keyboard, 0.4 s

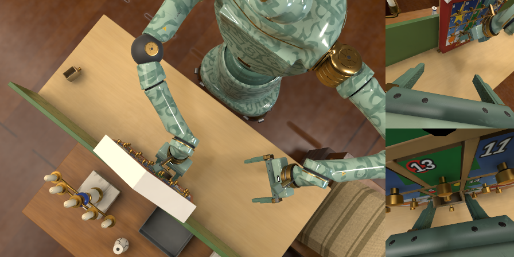R -98 1217 -29, -33 84 -43, -79 0 61, 66. L 182 1085 -55, -70 71 -13, -18 0 98, 110. Base. Camera 1335, 0 100 10, 100 0 0

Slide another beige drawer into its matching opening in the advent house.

R> d11 f1 w13
